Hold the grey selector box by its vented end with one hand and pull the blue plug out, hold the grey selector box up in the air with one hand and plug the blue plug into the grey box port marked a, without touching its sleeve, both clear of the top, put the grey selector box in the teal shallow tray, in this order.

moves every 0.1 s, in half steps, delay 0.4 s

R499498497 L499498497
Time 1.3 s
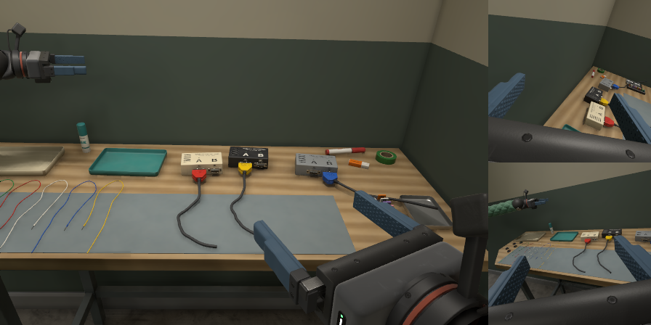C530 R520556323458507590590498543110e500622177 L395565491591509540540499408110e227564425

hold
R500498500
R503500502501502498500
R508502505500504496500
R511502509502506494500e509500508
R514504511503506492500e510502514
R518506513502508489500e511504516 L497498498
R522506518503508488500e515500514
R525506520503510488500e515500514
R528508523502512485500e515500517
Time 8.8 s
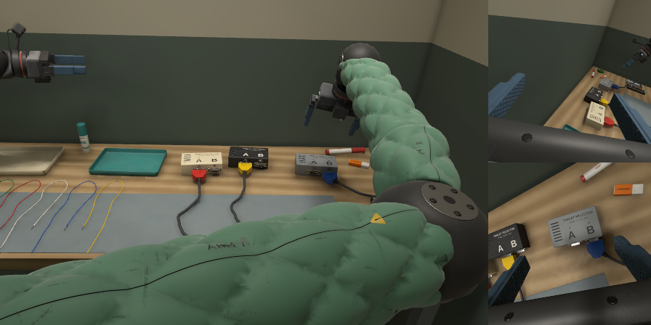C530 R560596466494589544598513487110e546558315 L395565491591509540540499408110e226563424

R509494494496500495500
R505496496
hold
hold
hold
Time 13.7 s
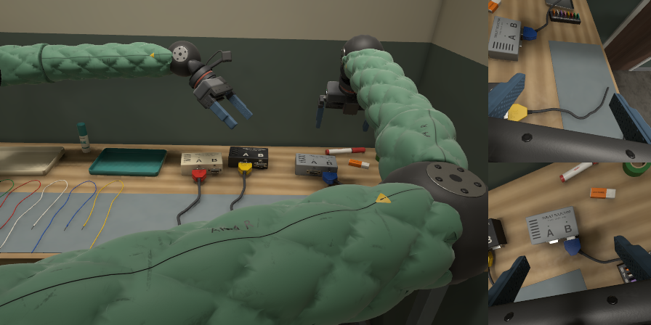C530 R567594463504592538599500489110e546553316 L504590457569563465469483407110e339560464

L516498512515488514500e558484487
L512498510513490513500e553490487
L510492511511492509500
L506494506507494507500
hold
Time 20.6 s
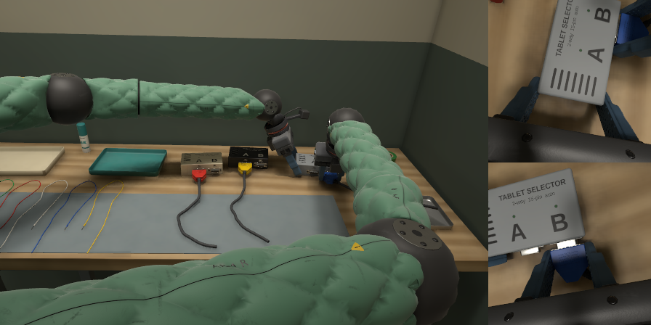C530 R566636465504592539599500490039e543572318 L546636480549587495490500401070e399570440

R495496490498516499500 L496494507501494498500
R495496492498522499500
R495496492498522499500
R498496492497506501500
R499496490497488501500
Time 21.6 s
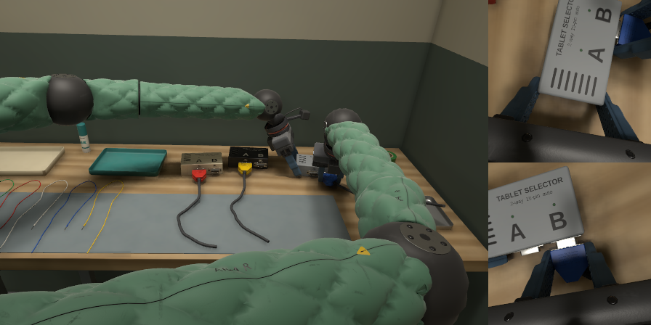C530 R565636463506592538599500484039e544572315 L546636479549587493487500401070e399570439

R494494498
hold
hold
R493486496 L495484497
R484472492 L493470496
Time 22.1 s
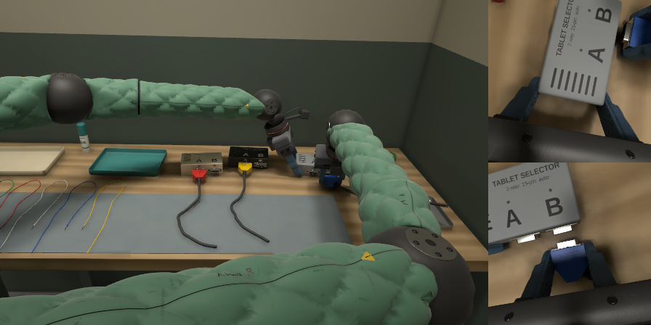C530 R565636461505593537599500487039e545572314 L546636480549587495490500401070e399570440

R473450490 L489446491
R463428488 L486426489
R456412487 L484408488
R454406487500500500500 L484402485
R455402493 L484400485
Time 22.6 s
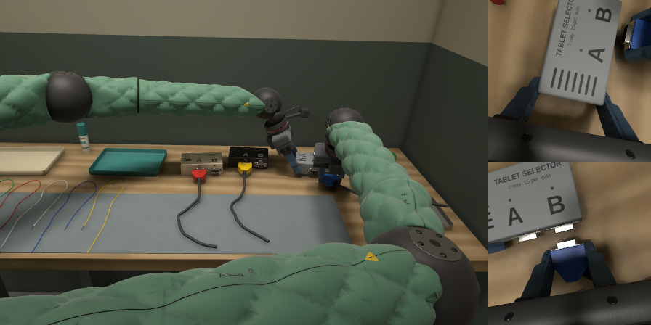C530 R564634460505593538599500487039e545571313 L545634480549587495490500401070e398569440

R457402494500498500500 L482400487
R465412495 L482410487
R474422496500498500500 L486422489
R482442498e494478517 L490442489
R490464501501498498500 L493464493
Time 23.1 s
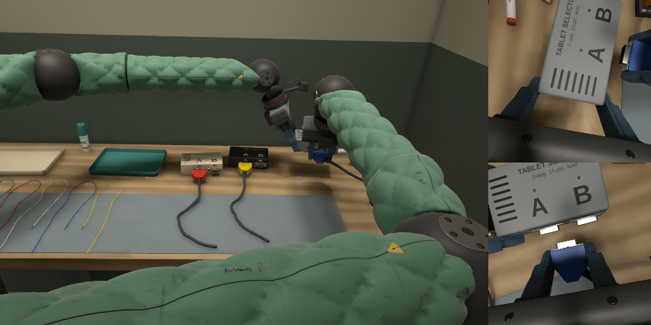C530 R554612458506592538599500486039e548562309 L542612476549587495490501401070e391557446

R497480501 L495480497
hold
hold
R496496500500500500500
hold
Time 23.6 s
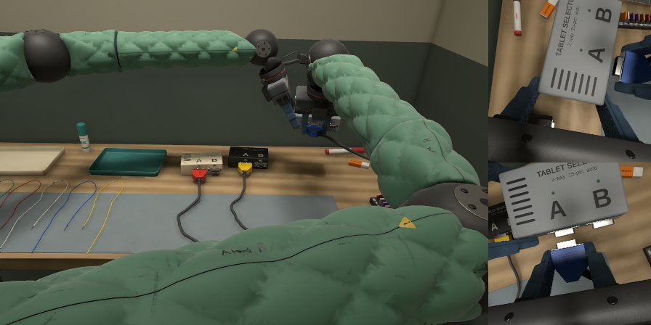C530 R548595457505592539599499488039e549554309 L539595474549587495490500401070e387548448

hold
R497496498 L496494500
hold
hold
L497494498
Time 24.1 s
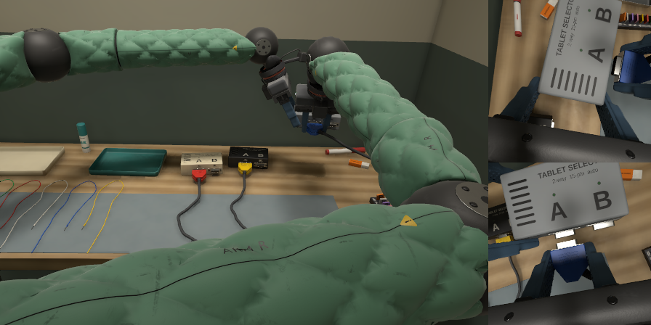C530 R548594457505592539599499489039e549554309 L540594474549587495490500401070e387548449

hold
R497496501
R498496503
R498494506502500501500
R498494506
R498496506
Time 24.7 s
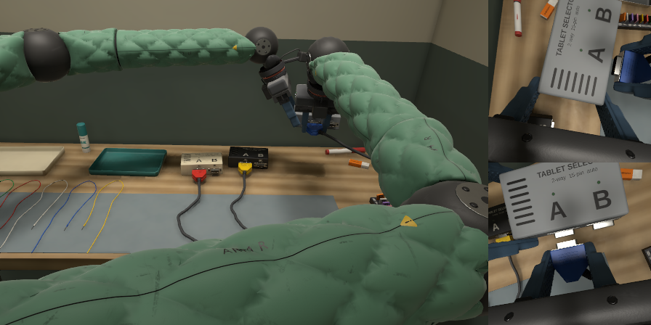C530 R548595457505592539599499489039e549554309 L539594474549587495490500401070e387548449

R497496508
hold
hold
hold
R497496505501496498500
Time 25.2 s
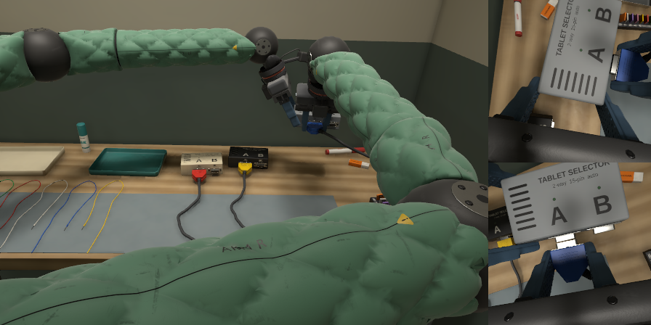C530 R548594459504592539599500489039e548554310 L539594474549587495490500400070e387548449

R498496511503492499500
R500496514503486499500
R499496516504482498500
R499496513504494498500
R495496511503510499500
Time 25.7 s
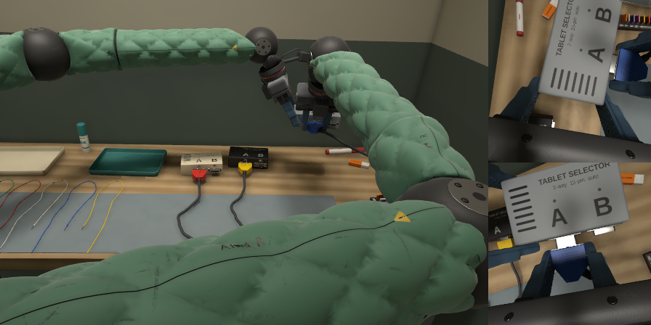C530 R549594460504592540600500491039e548554310 L539594474549587496491501400070e387548449

R494494510503520499500
R494494510503520499500
R496496510503504499500
R498496511503486499500
R499496509503478499500
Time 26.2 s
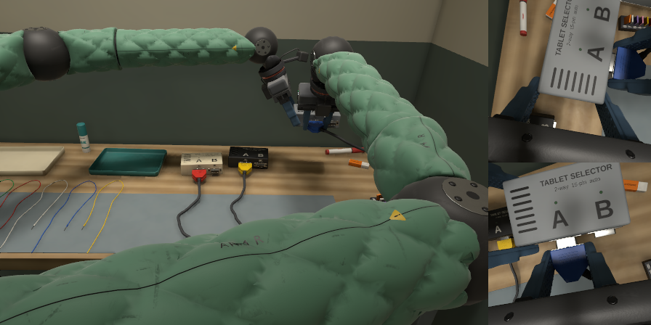C530 R549594461503592540600500494039e548554312 L539594475549587498493501400070e387547449

R497496508503482499500
R496496510503498499500
R494496510503510499500
hold
hold
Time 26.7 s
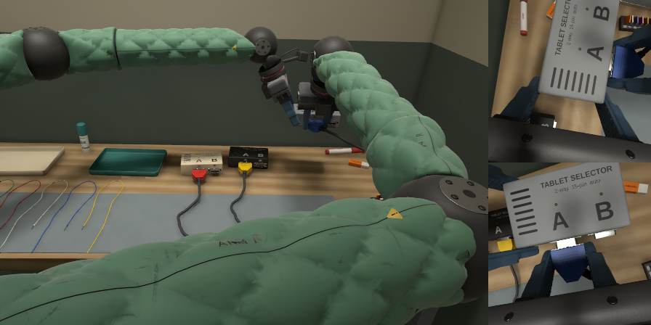C530 R549594462501591540600500498039e547555312 L539594475549587498493501400070e387547449

R496496500500504500500
R495496490500506500500
R494496484498508499500
R494496484497506501500
R494496494
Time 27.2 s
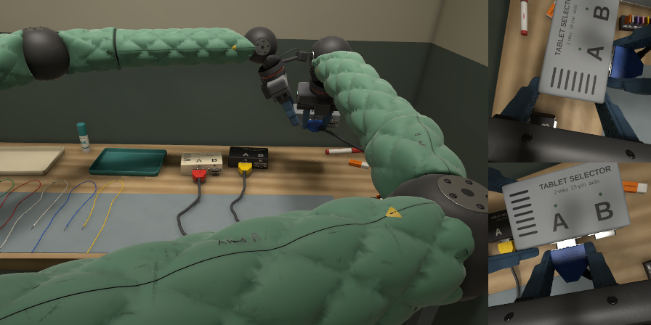C530 R549594462503591540600500494039e547555313 L539594475549587498493501400070e387547449

R494496501500498500500
R496496502
hold
hold
hold
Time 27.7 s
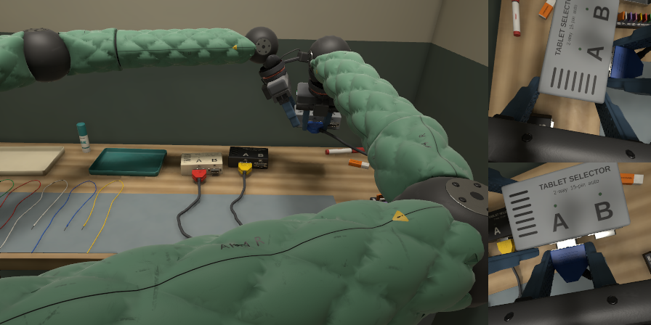C530 R549594460504592539599500490039e548554311 L539594473549587495489500401070e387548449

hold
hold
hold
R497496508500494500500
R498496515502490501500
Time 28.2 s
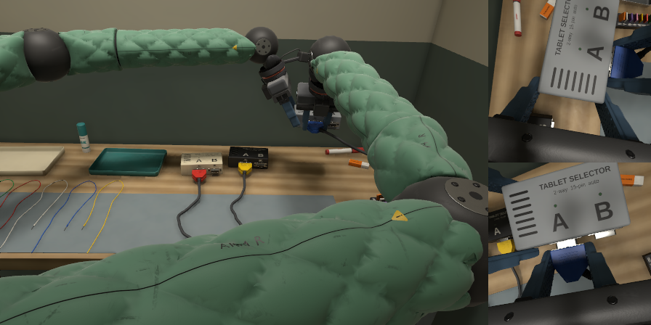C530 R549594460504592539600500490039e548554311 L539594474549587495490500401070e387548449

R499496516503486499500
R499496516504484500500
R499496513504496500500
R495496511503506499500
hold
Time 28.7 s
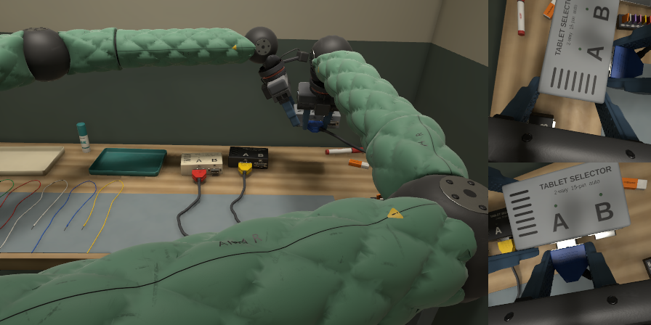C530 R549594462502592540600501494039e547554312 L539594475549587497492501400070e387548449

R495496508503500499500
R496496500503502499500
R495496490500506500500
R495496482498508499500
R494496484498506499500
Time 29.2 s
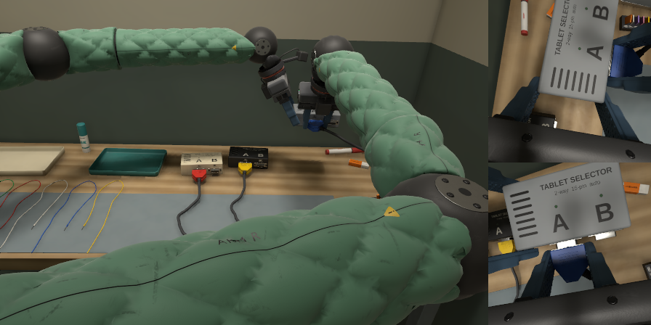C530 R549594463501592540600500496039e547555313 L539594476549587498493501400070e387547449

R495496492
R496496500
R496496502
hold
hold
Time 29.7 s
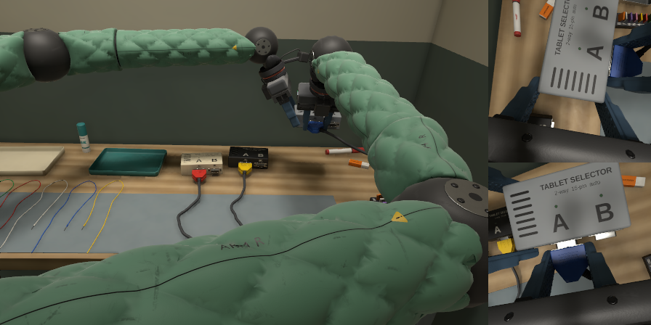C530 R549594460503592539600500492039e548554311 L539594473549587495489500401070e387548449

R497496498500500500500
hold
hold
hold
hold
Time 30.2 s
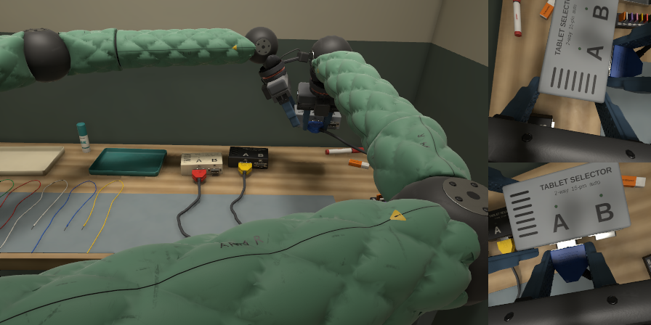C530 R549594460503592539600500492039e548554312 L539594474549587495489500401070e387548449

R496496500500500500510
R496496500500500500508
hold
R497496498
R498492496 L497494498499500497500
R497484493
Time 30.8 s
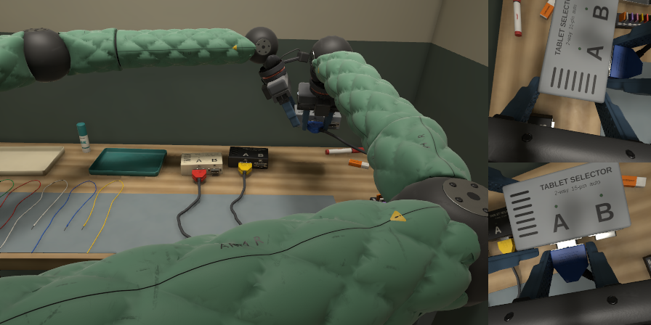C530 R549594461502592539600501492049e548555312 L539594474549587495490500401070e387548449

R496470488
R495452478
R492438464500500500505 L494492498
R486436444 L486482500
R483438425500500500510e517482454 L471470501
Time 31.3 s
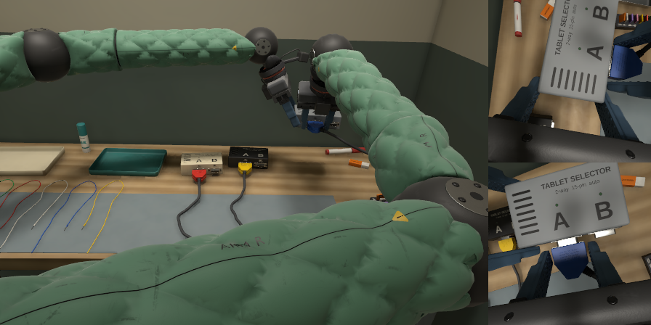C530 R549593460503592539600501492047e548554311 L539594474549587495490500401070e387548449

R479444418e517484447 L451454502499498497500
R476444414498500499504 L431444504498496499500
R478454422 L412446508498496499500
R481460436 L399460510498496499500
R486472455 L389480510498496499500
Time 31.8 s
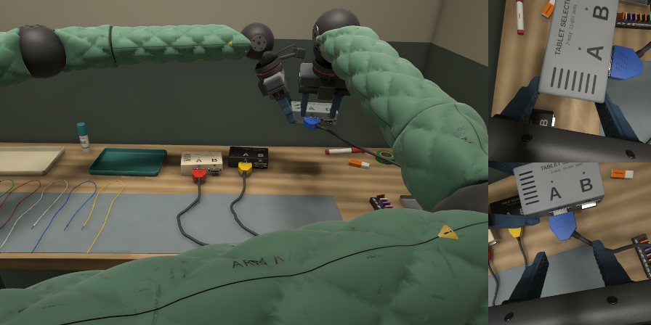C530 R547578446503592540600500492058e552549301 L536591474549587495490500400070e384547450

R491482473 L390496509498496499500
L388504509498494499500
R498494496499500502503 L389506508498494499500e408506518
Re499504513 L390506506500496500500e412506513
L387506507500496500500
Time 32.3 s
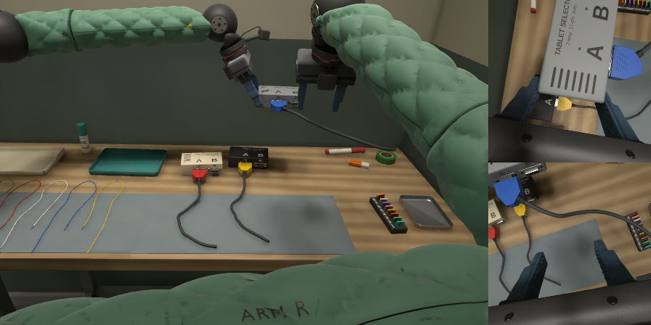C530 R542569429503592539600500492062e555545285 L511582476550587497494500400070e361541459

R497494498 L389504508498496499500
L386508508498494499500
L388508509498494499500
L389508510498494499500
L388508509e407510491
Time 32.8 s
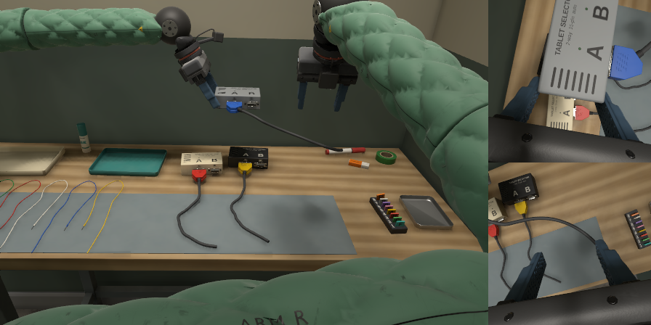C530 R542568429503592539600501492065e556545284 L483585478550587500499500400070e331542465

L389508508500496500500
L391508507501494498500
L392516505498494499500
L396524508498496499500
L406534507
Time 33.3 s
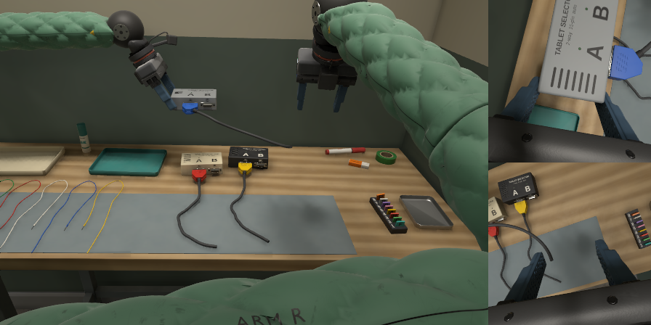C530 R542568429503592539600501492065e556545284 L454588481550587501503500400070e303544464

L413550507500498500500
L426558505500496500500e445522479
L440566502e463520484
L448568503
L457572501
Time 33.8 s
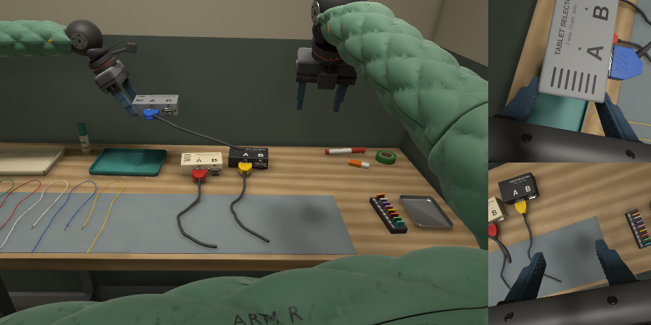C530 R542568429503592539600501492065e556545284 L427595483550587503507500400070e277548457

L465568499
L474548500
L484526499
L495508497
hold
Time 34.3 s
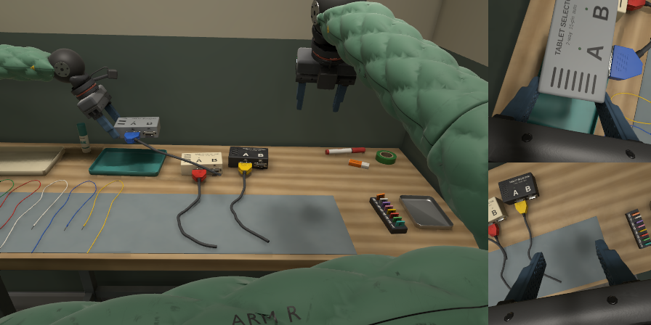C530 R542568429503592539600501492065e556545284 L412614485550587504509500400070e263553452

hold
hold
hold
R499496497
R500496496 L502494497
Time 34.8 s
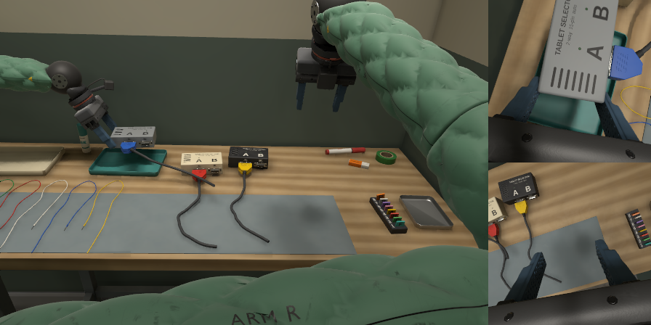C530 R542568429503592539600500492065e556545284 L410620485550587504509500400070e260556450

R503498495 L505494496
hold
hold
hold
L497506498499500497500
L494520498
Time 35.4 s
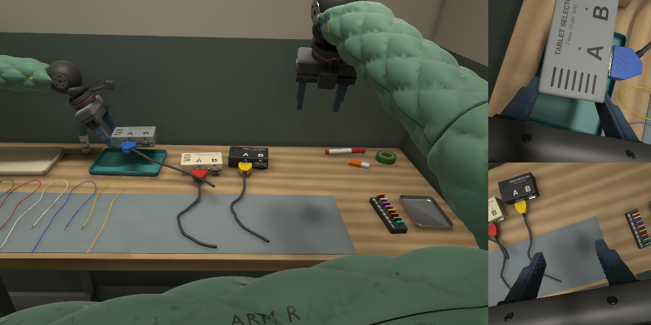C530 R542568428503592539600500492065e556545284 L410620485550587504509500400070e261556450

L493538500
L493546500501500498500e511514505
L494544498
L498532499
L499524497
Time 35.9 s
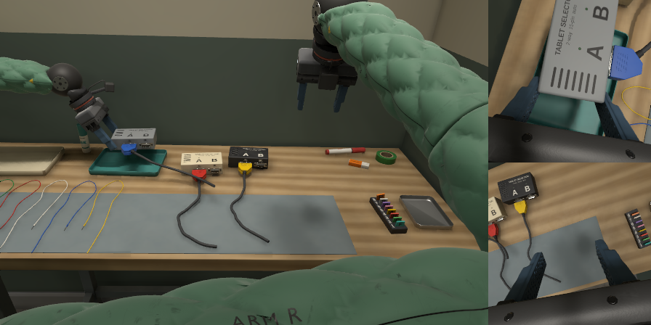C530 R542568428503592539600501492065e556545284 L410622485550587504509499400070e260557450

L499516497
L499508497
hold
hold
hold
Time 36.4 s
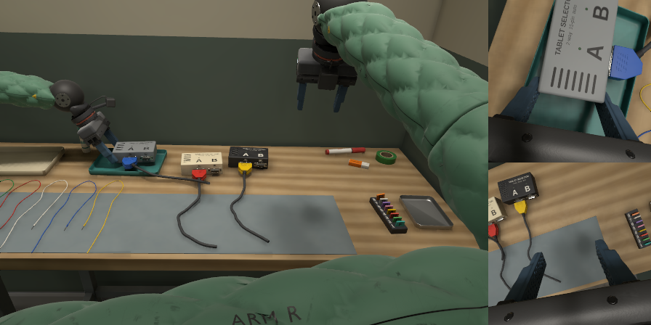C530 R542568429503592539600500492065e556545284 L409633486550586504509500400070e261560450

L502500497500500500510
L502500497500500500505
hold
L499496497
L499490497
L499480497
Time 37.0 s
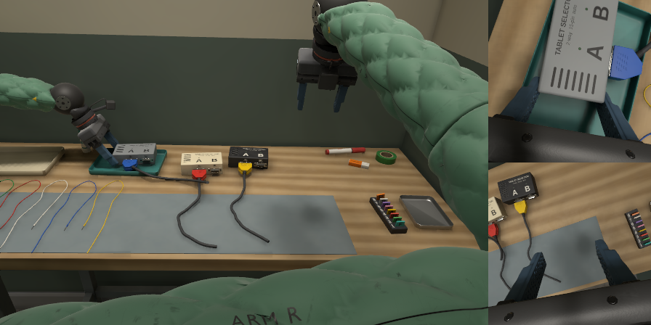C530 R542568428503592539600500492065e556545284 L409635486550586504509500400073e261560450

L499464497500500500505
L499446497
L497430493500500500512
L494416484e497472501
L490408475500500500505
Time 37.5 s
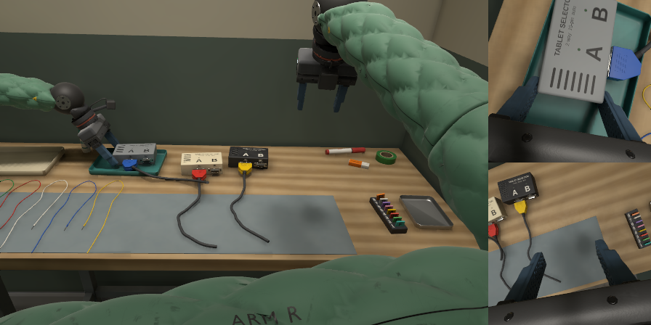C530 R542568428503592539600500492065e556545284 L409634485550586504509500400075e261560450

L484406466
L483414463500502500503
L483426468
L489442476500500500500
L493460481
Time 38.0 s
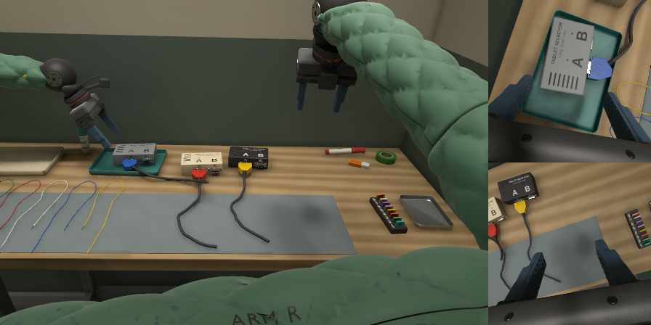C530 R542568429503592539600501492065e556545284 L407615483551586504509500400092e257554448

L498478489
L499490494
hold
hold
hold
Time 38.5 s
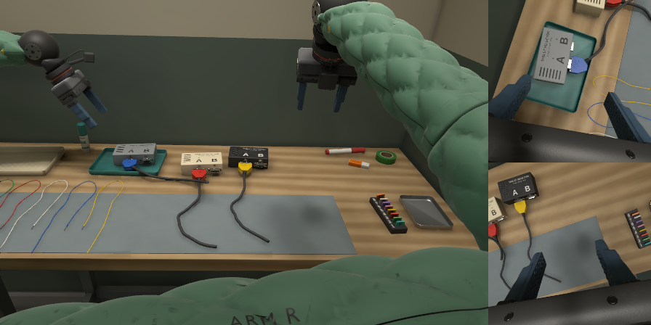C530 R542568428503592539600501492065e556545284 L404598476551586504509500400095e252550446

hold
hold
hold
hold
hold
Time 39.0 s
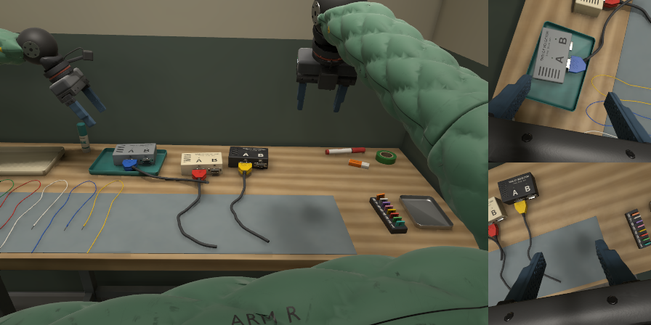C530 R542568429503592539600500492065e556545284 L403598476551586504509500400095e252550445

hold
hold
hold
hold
hold
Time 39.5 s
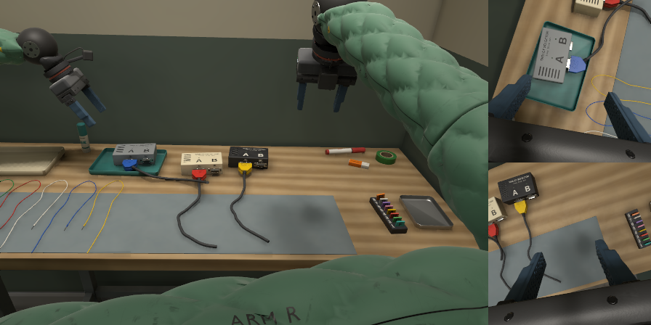C530 R542568429503592539600500492065e556545284 L403598476551586504509500400095e252550445

done
